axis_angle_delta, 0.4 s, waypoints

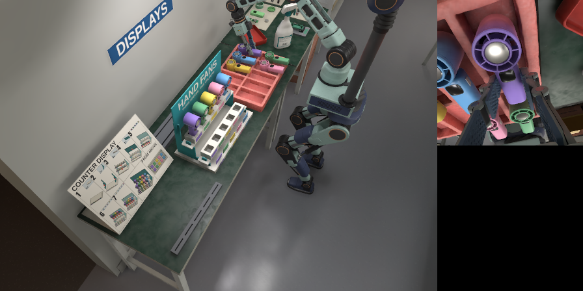R 511 -78 69, -44 -1 -90, 1 -100 1, 34. Base. Camera -24 1387 1266, 27 -52 -81, -89 -45 0

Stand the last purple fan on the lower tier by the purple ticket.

position: -0.5 0.9 5.2; gripper: 2.4
base: 0.0 0.0 0.0
